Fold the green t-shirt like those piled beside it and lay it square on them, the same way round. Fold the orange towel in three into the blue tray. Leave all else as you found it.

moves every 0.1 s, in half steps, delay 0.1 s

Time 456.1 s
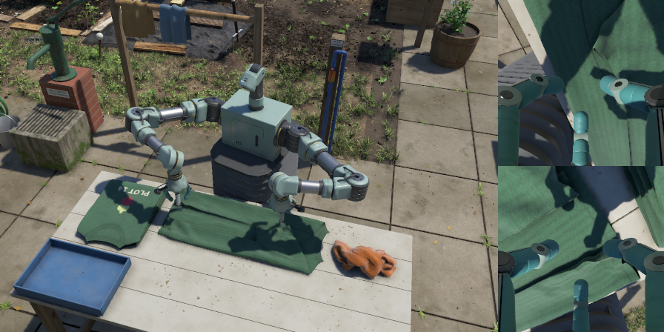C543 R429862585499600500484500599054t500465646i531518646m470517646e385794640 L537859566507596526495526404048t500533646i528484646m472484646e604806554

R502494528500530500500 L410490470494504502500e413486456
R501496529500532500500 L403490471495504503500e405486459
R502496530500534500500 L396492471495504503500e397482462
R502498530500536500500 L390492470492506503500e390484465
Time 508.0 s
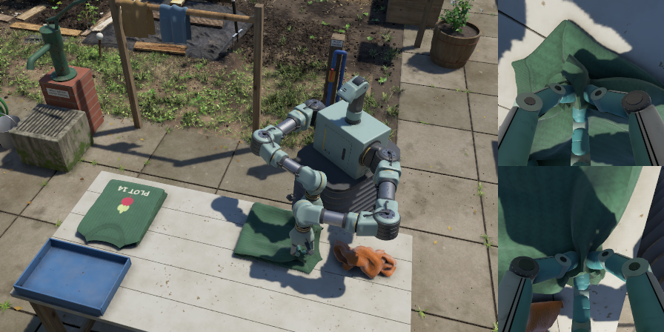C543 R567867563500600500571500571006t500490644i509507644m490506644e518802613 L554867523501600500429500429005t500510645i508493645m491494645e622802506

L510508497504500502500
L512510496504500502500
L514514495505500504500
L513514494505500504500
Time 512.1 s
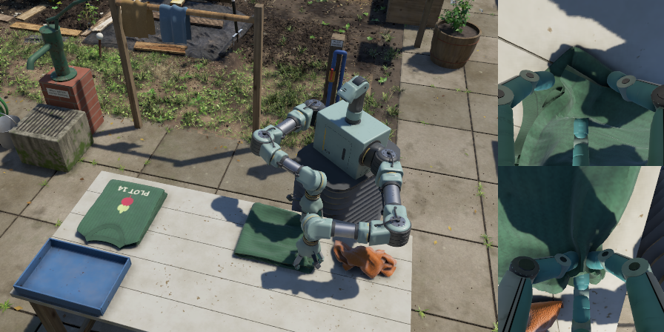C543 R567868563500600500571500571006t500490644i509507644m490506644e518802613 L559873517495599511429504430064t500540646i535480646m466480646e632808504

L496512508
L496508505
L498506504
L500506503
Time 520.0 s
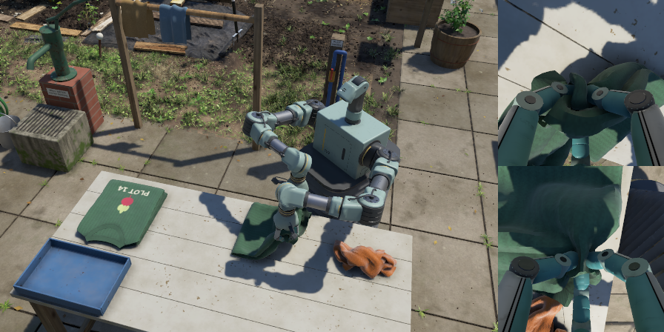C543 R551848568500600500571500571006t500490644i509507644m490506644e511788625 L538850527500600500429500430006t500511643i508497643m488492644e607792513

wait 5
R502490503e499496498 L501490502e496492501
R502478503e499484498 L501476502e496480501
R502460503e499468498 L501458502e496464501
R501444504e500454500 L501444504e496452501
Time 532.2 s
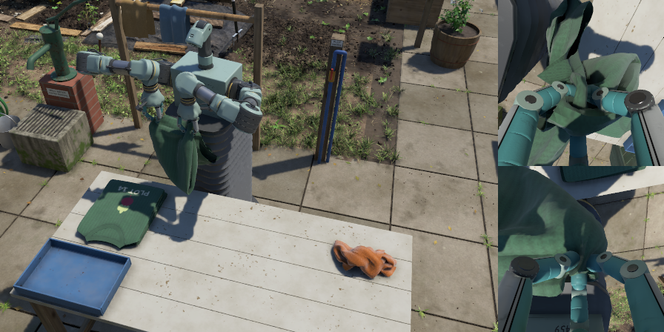C543 R403791636500600500442500582005t500490644i505508643m489504644e338738660 L442793618500600500559500419006t500511643i508498643m491490643e501747582

B522444525
B521448523
B519451522
B517455520
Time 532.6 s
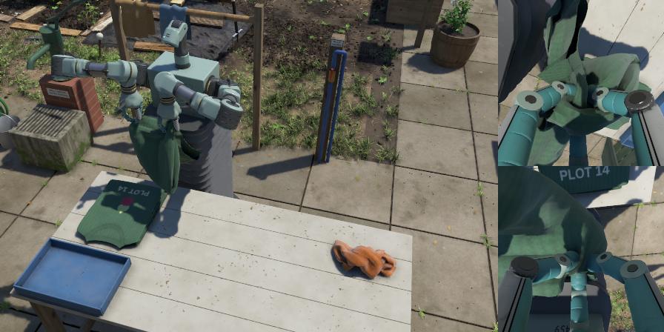C543 R383791633500600500437500577005t500490644i505508643m488504644e316738653 L422793618500600500564500424006t500511644i508498643m491490643e484747586

B516459518
L505496504 B514464516
B512469514
B510473512
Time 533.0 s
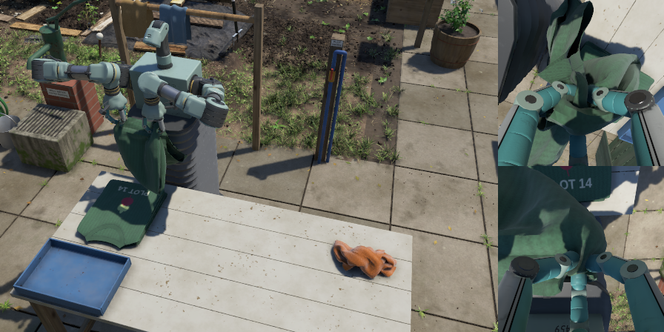C543 R366791629501600500432500573005t500490644i505508643m488504644e298738645 L407793617500600500569500427006t500511644i508498643m491490643e469747589

B509478510
B507483508
B504489505
B502493503
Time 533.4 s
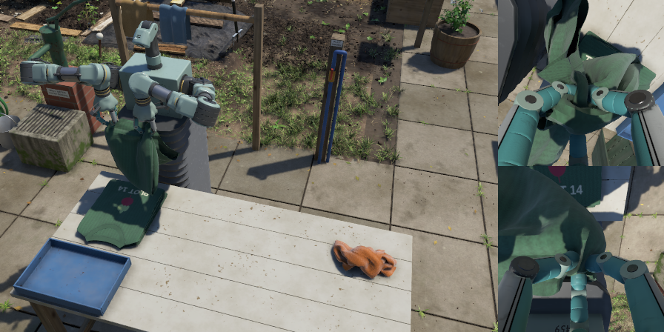C543 R359791627501600500430500572005t500490644i505508643m488504644e291738642 L400793616500600500571500429006t500511644i508498643m491490643e464747590

hold
hold
hold
hold
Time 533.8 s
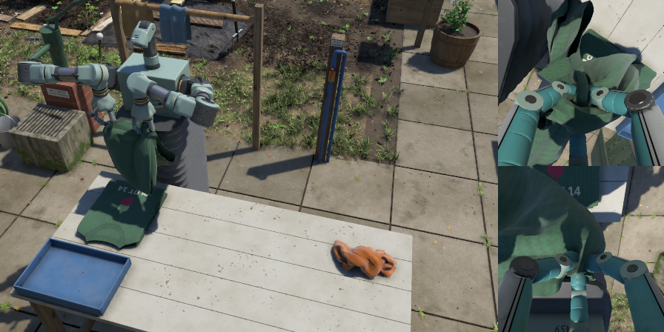C543 R358791627500600500430500571005t500490644i505508643m488504644e290738641 L400793616500600500571500430006t500511644i508498643m491490643e463747590

hold
hold
hold
hold
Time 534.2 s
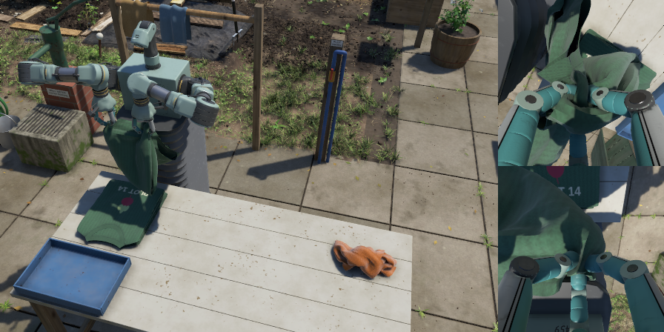C543 R358791627500600500430500571005t500490644i505508643m488504644e290738641 L400793616500600500571500430006t500511644i508498643m491490643e463747590

hold
hold
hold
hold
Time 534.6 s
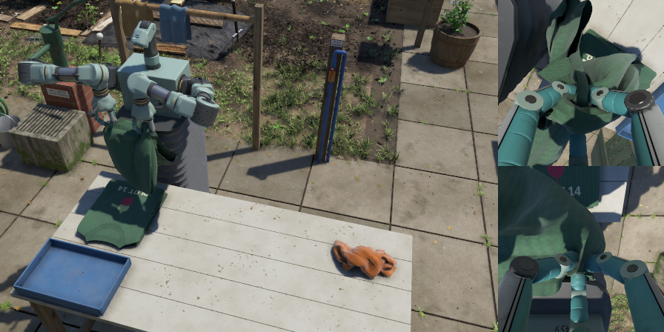C543 R359791627500600500430500571005t500490644i505508643m488504644e290738641 L400793616500600500571500430006t500511644i508498643m491490643e463747590

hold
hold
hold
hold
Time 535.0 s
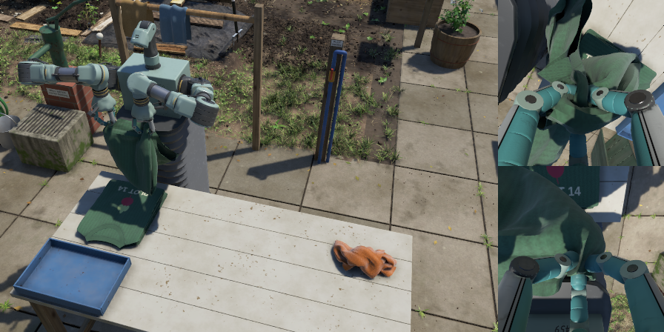C543 R358791627500600500430500571005t500490644i505508643m488504644e290738641 L400793616500600500571500430006t500511644i508498643m491490643e463747590

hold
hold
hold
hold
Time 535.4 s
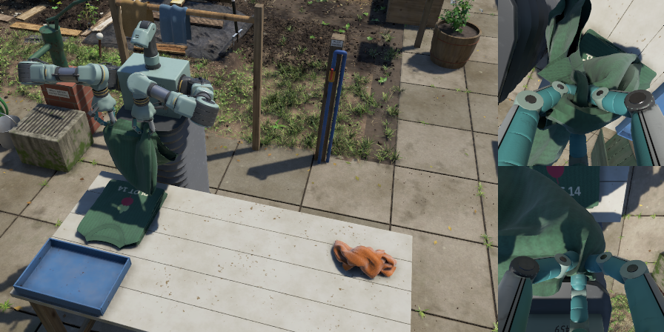C543 R358791627500600500430500571005t500490644i505508643m488504644e290738641 L400793616500600500571500430006t500511644i508498643m491490643e463747590

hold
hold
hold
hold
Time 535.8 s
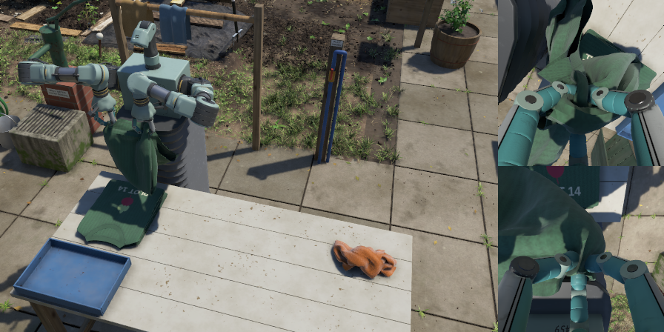C543 R358791627500600500430500571005t500490644i505508643m488504644e290738641 L400793616500600500571500430006t500511644i508498643m491490643e463747590

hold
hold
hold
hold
B499500500
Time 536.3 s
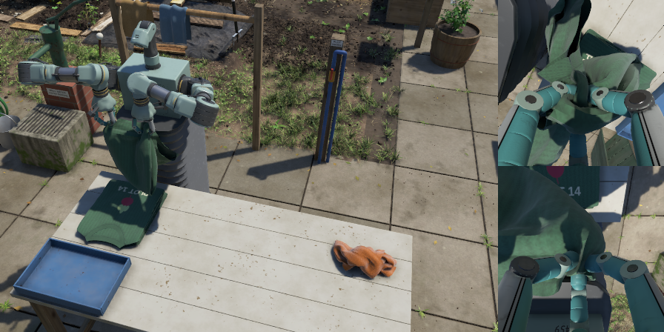C543 R359791627500600500430500571005t500490644i505508643m488504644e290738641 L400793616500600500571500430006t500511644i508498643m491490643e463747590

B492500500
B479499500
B465499500
B453498500
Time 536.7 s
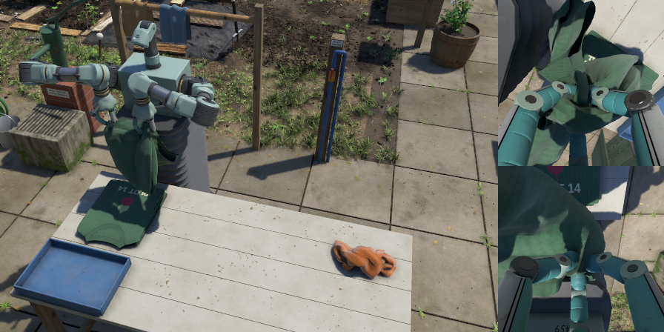C543 R360792633501600501430500571005t500490644i505508643m488504644e292738649 L401794621500600501571501430006t500511644i508498643m491490643e465747597

B443498499
B437498499
B434498499
B436498500
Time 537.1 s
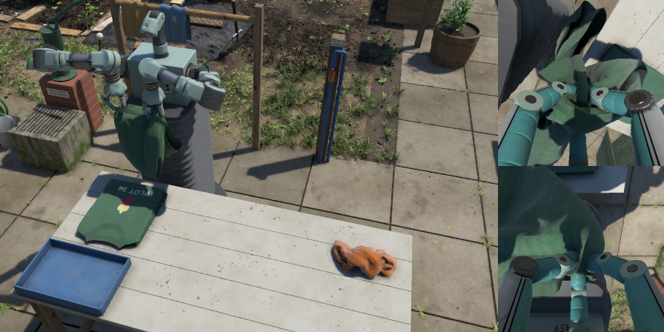C543 R365791657500600499430501571005t500490644i505508643m488504644e296738667 L406793645500600499571500429006t500511644i508498643m491490643e468747615

B440498500
B449499500
B459499500
B471499500
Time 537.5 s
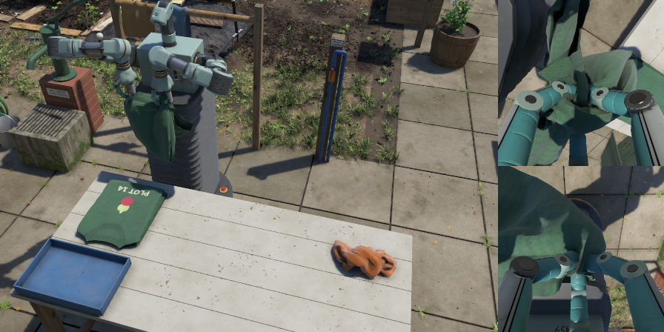C543 R371791679500600500430501571005t500490644i505508643m488504644e302739691 L412793668500600500571500429006t500511644i508498643m491490643e474747639

B485499500
hold
hold
hold
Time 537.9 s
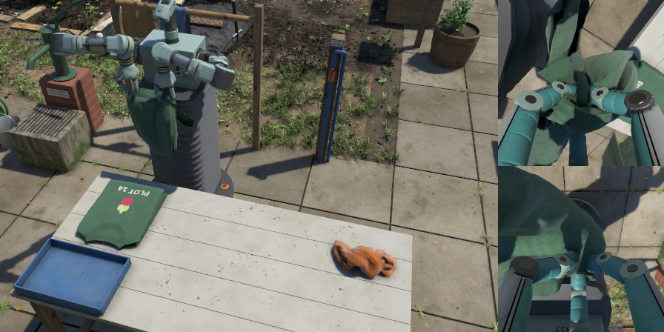C543 R372791684500600500430500571005t500490644i505508643m488504644e303739698 L413793673500600500571500429006t500511644i508498643m491490643e476747647

hold
hold
hold
hold
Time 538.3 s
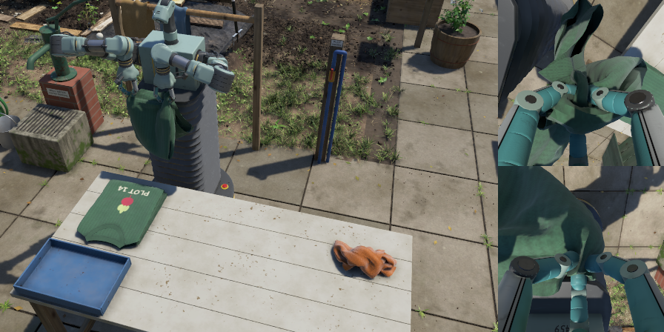C543 R372791684500600500430500571005t500490644i505508643m488504644e303738698 L413793673500600500571500429006t500511644i508498643m491490643e476747646

hold
hold
hold
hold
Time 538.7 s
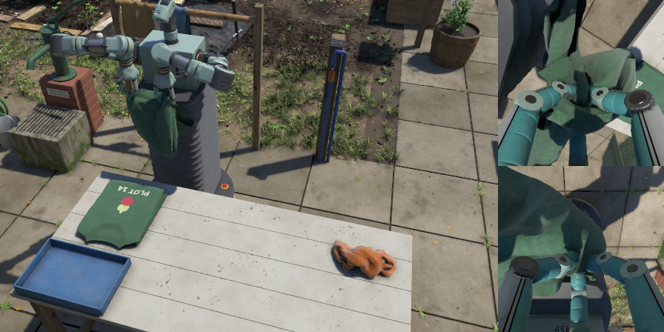C543 R371791684500600500430500571005t500490644i505508643m488504644e303738698 L413793672500600500571500429006t500511644i508498643m491490643e476747646

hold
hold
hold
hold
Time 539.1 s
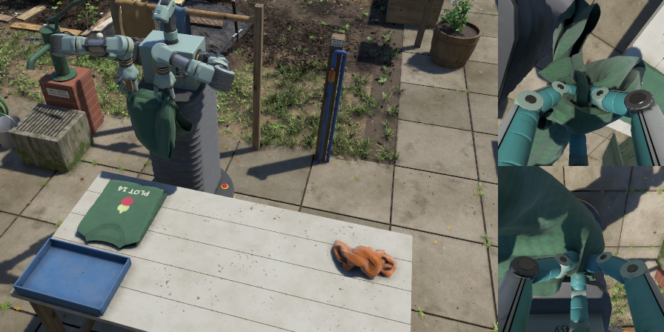C543 R372791684500600500430500571005t500490644i505508643m488504644e303738698 L413793673500600500571500429006t500511644i508498643m491490643e476747646

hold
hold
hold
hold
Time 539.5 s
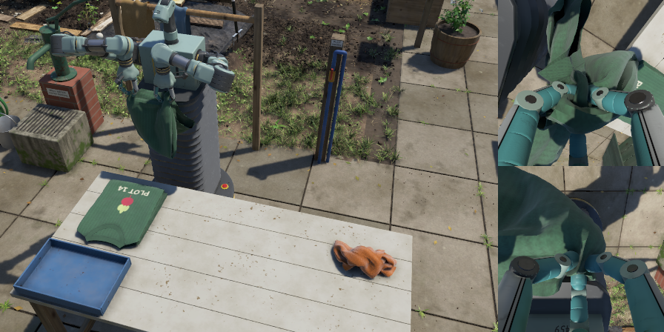C543 R372791684500600500430500571005t500490644i505508643m488504644e303738698 L413793673500600500571500429006t500511644i508498643m491490643e476747646

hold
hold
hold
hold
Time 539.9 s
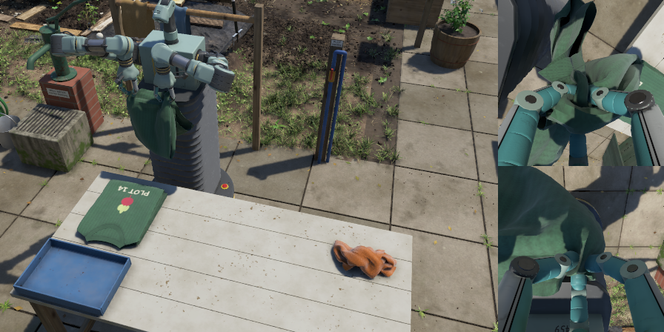C543 R372791684500600500430500571005t500490644i505508643m488504644e303738698 L413793673500600500571500429006t500511644i508498643m491490643e476747646

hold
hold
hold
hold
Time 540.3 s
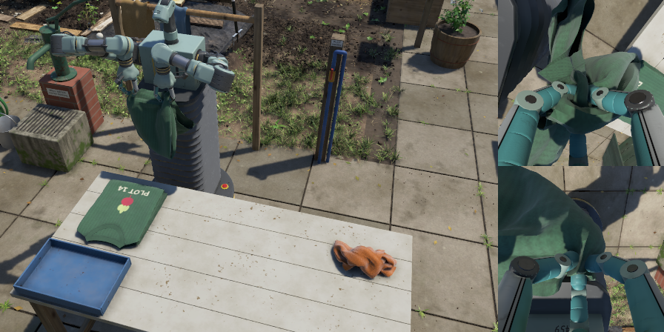C543 R372791684500600500430500571005t500490644i505508643m488504644e303738698 L413793673500600500571500429006t500511644i508498643m491490643e476747646

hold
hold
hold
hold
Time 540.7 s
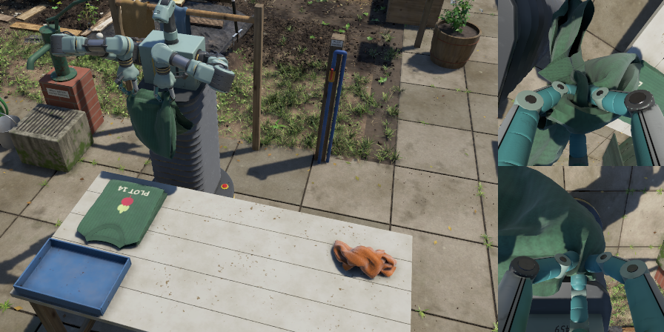C543 R372791684500600500430500571005t500490644i505508643m488504644e303738698 L413793673500600500571500429006t500511644i508498643m491490643e476747646

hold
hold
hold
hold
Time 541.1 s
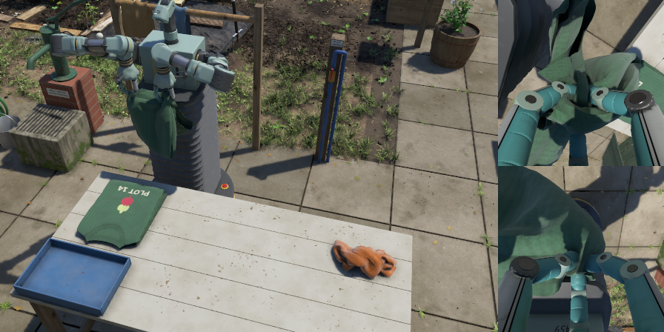C543 R372791684500600500430500571005t500490644i505508643m488504644e303738698 L413793673500600500571500429006t500511644i508498643m491490643e476747646

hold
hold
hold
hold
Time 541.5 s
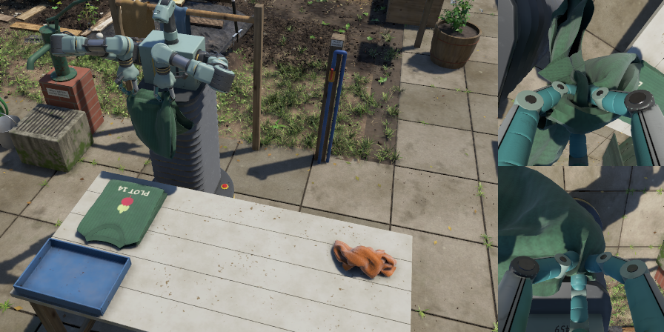C543 R372791684500600500430500571005t500490644i505508643m488504644e303738698 L413793673500600500571500429006t500511644i508498643m491490643e476747646

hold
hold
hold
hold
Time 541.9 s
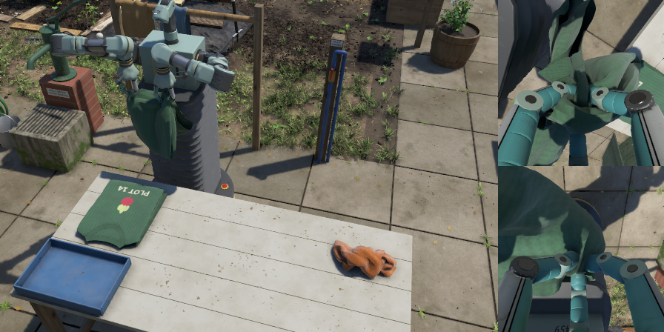C543 R372791684500600500430500571005t500490644i505508643m488504644e303738698 L413793673500600500571500429006t500511644i508498643m491490643e476747646

R501500502 L501500502
R501506502 L501506502
R501516502 L501516502
R501532502 L501532502
R501550502 L501546502
R501566502 L501564502
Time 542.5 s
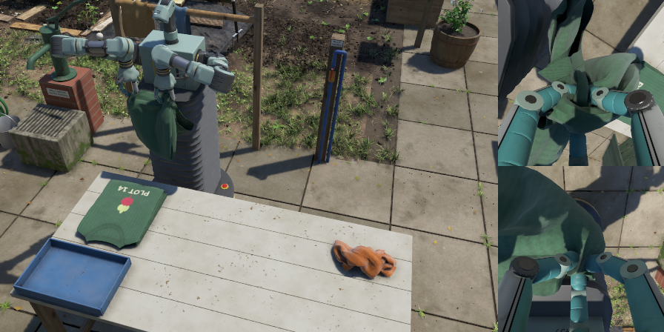C543 R372794684500600500430500571005t500490644i505508643m488504644e303740697 L413796672500600500571500429006t500511644i508498643m491490643e476749646

R500580500 L500576500
R500588500 L502588499
R502594499 L502592499
R502596499 L502594499
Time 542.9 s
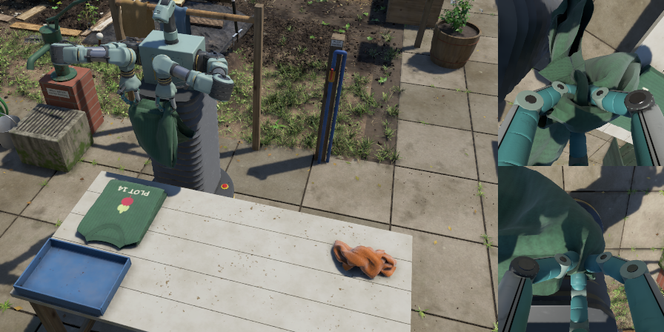C543 R372808683500600500430500571005t500490644i505508643m488504644e302750692 L413810672500600500571500429006t500511644i508498643m491490643e475760642

R502596499 L502592499
R502592499 L502588499
R499584498 L500582497
R499570498 L500568497
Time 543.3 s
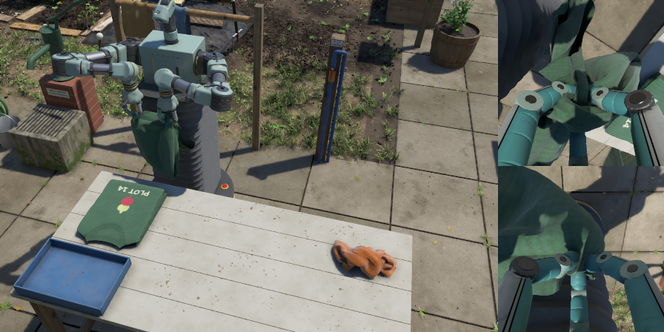C543 R372822683500600500430500571005t500490644i505508643m488504644e302759689 L413824671500600500571500429006t500511644i508498643m491490643e475768641

R499556496 L499556496
R499542491 L499540491
R497532485 L497532485
R493524476 L494524475
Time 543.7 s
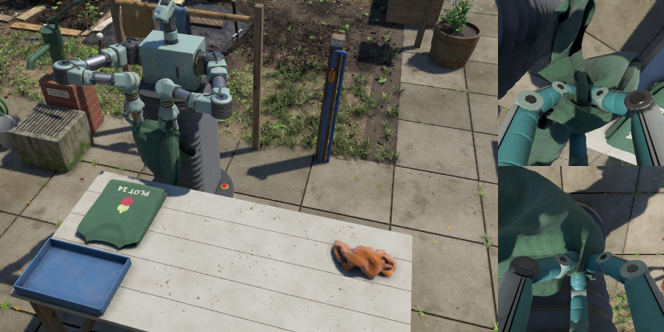C543 R371833682500600500430500571005t500490644i505508643m488504644e302766687 L413834670500600500571500429006t500511644i508498643m491490643e476776640

R490520465 L490520465
R488518455 L488516455
R486516449 L487516448
R484514443 L487514443
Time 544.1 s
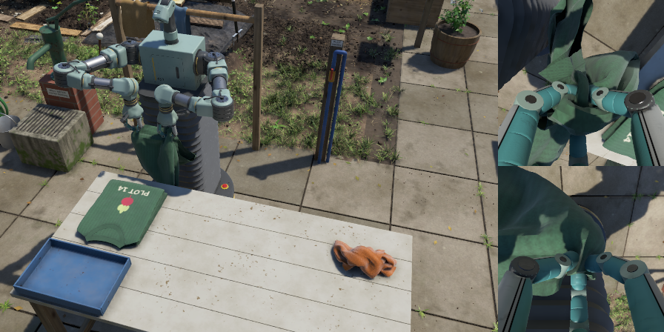C543 R370838676500600500430500571005t500490644i505508643m488504644e302769688 L411839665500600500571500429006t500511644i508498643m491490643e476778640

R484512440 L486512442
R486510442 L486510442
R487510443 L487508443
R486508446 L485508444
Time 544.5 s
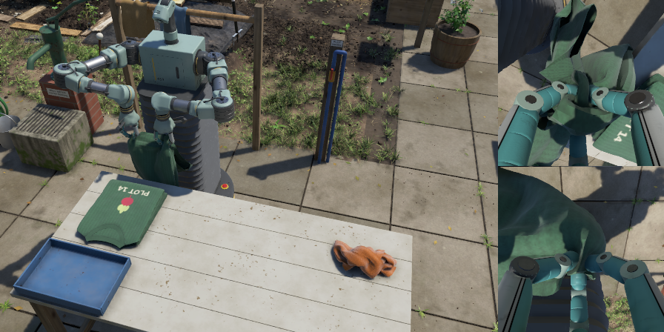C543 R367840665500600500430500571005t500490644i505508643m488504644e301770688 L408842654500600500571500429006t500511644i508498643m491490643e477779640

R486508446 L486506446500500500500
R485508444500498500500 L485506444
R484508440 L486506442502500499500
R485506437503500500500 L485506437
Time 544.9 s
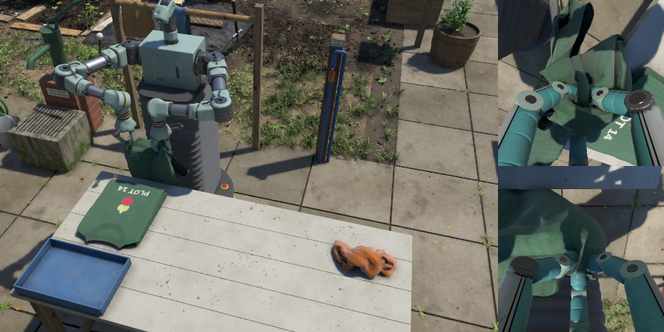C543 R365842657500600500430500571005t500490644i505508643m488504644e302770687 L406843645500600501571500429006t500511644i508498643m491490643e476779640

R484506436503500500500 L484506436502500499500
R484506436504500499500 L483506434503500500500
R483506434 L484506433503500500500
R484506436503500498500 L484506433504500499500
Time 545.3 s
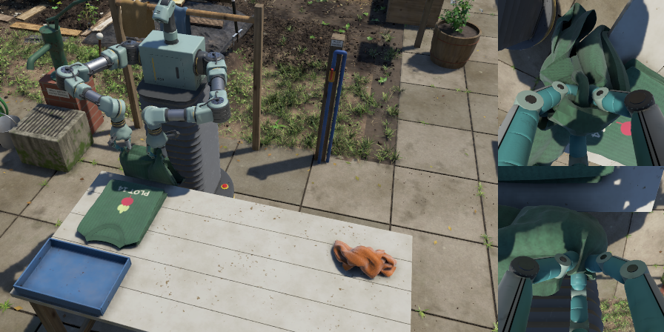C543 R362844646501600502430499571005t500490644i505508643m488504644e305771685 L403845635501600502571501429006t500511644i508498643m491490643e472779640

R484504436504500499500 L485504437
R484504440 L484504440503498498500
R486502442503500500500 L485502444
R487502448502500499500 L487502448503498500500
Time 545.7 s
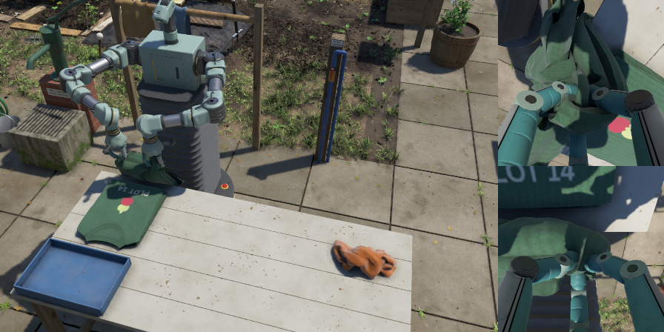C543 R359845635501600505430497571005t500490644i505508643m488504644e309772682 L400846624502600505571503429006t500511644i508498643m491490643e467779639

R488502452503500498500 L488500452503500500500
R489502461 L491500460
R492500469 L491500467502500499500
R494500477 L495500476
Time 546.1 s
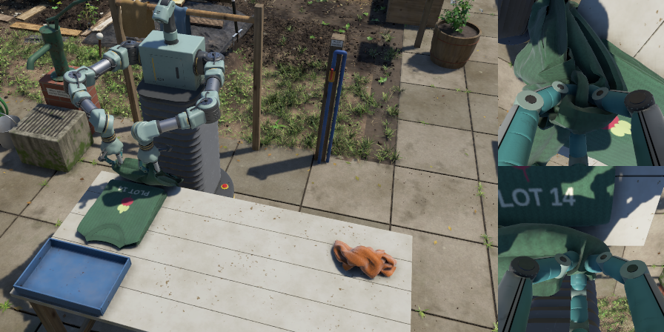C543 R356846626503600507430497571005t500490644i505508643m488504644e314773679 L397847615502600508571504430006t500511644i508498643m491490643e461779639

R497498485501500502500 L496498483
L498498494500500500500
hold
hold
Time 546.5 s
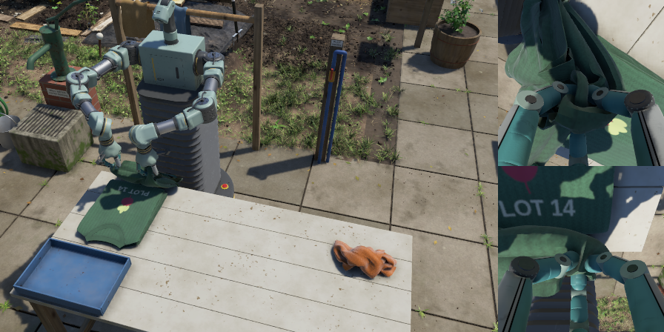C543 R355846623502600508430496571005t500490644i505508643m488504644e317774677 L397847611502600508571504430006t500511644i508498643m491490643e458779639

L501496502
hold
hold
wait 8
B501500500
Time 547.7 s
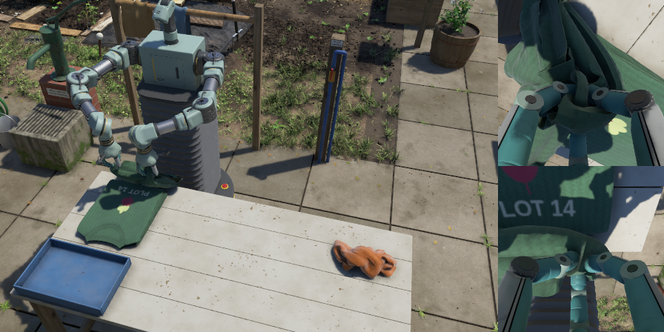C543 R355846623502600508430496571005t500490644i505508643m488504644e317774677 L397847611502600508571504430006t500511644i508498643m491490643e458779639

B507500500
B516500500
R499500498 L499500498 B525500500
B533500500
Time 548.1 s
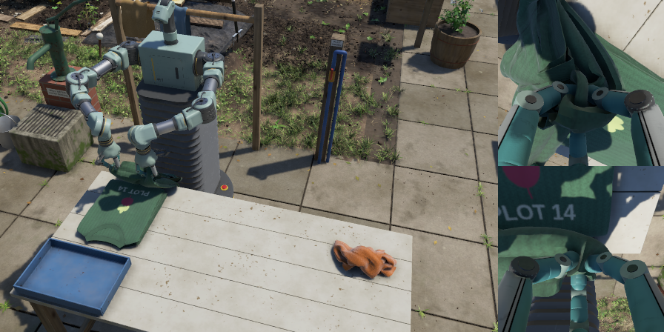C543 R355845620502600508430496571005t500490644i505508643m488504644e317774674 L396846608502600508571504430006t500511644i508498643m491490643e457779636

B540500500
B545500500
B547500500
B547500500
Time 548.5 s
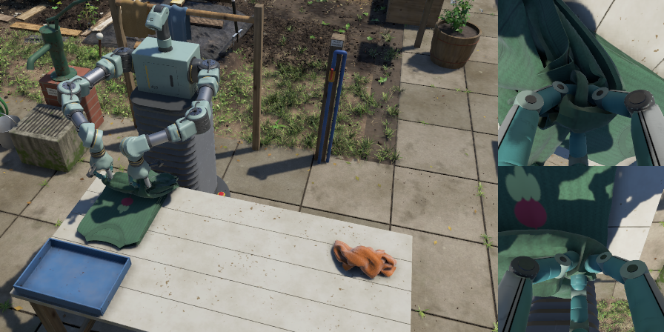C543 R350846602502600508430495571005t500490644i505508643m488504644e313774659 L391848591502600508571504430006t500511644i508498643m491490643e452780621

B545500500
B542500500
B536500500
B529500500
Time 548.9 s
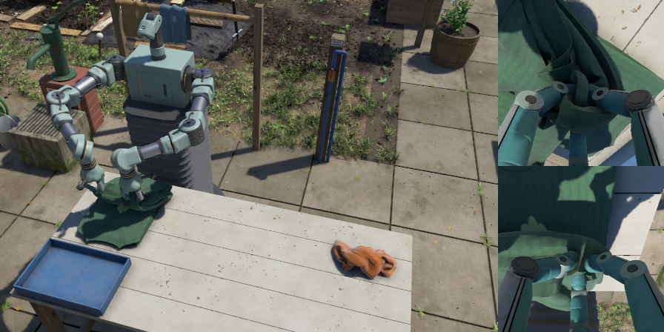C543 R345846585502600508430496571005t500490644i505508643m488504644e307774641 L386847573502600508571504430006t500511644i508498643m491490643e448779603

B521500500
B512500500
hold
hold
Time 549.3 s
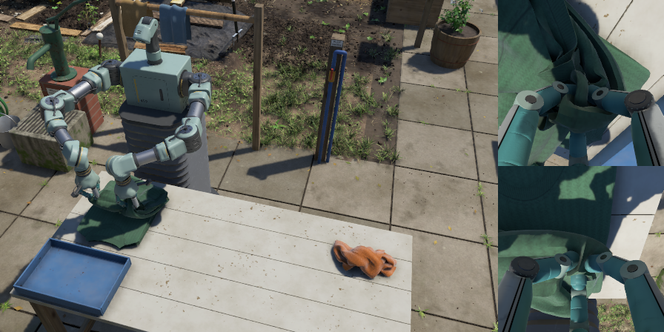C543 R343846577502600508430496571005t500490644i505508643m488504644e305773632 L384847566502600508571504430006t500511644i508498643m491490643e446779594

hold
hold
hold
hold
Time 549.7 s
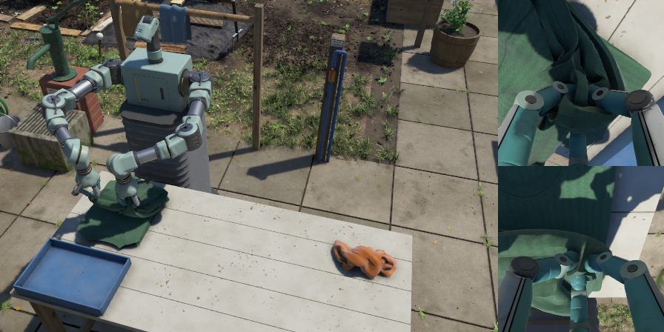C543 R343846578502600508430496571005t500490644i505508643m488504644e305773632 L384847567502600508571504430006t500511644i508498643m491490643e446779594

hold
hold
hold
hold
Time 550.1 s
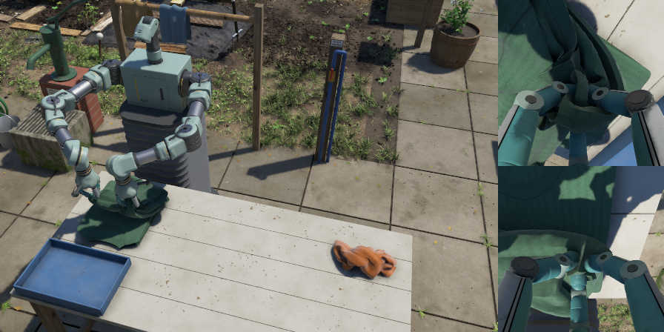C543 R343846578502600508430496571005t500490644i505508643m488504644e305774632 L384847566502600508571504430006t500511644i508498643m491490643e445779594

hold
hold
hold
hold
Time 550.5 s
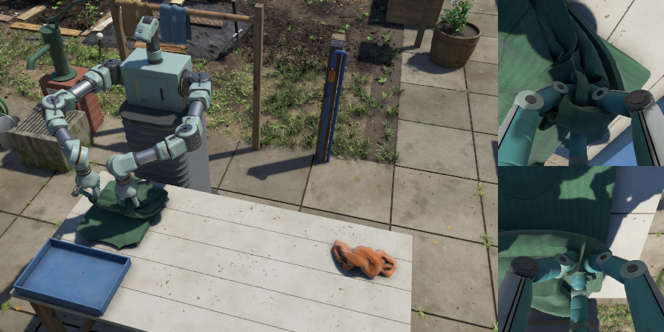C543 R343846578502600508430496571005t500490644i505508643m488504644e305774632 L384847566502600508571504430006t500511644i508498643m491490643e445779594

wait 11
R500502500 L500500500
R499506496 L498504497
R497512490498500501500 L496510491
R494516485 L495514486498500501500
